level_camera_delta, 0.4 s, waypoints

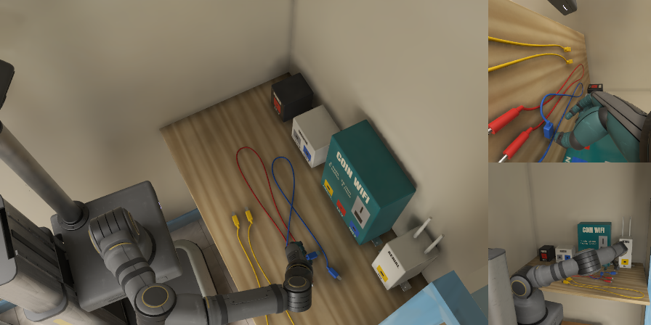R 111 1360 380, 49 84 24, -44 0 90, 16, tips 12 20 105, 13 60 106, 5 37 62. Base. Camera 2254, -3 90 43, 100 4 0

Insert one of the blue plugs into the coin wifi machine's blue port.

R512535505499498503499t500500500i500500500m500499500
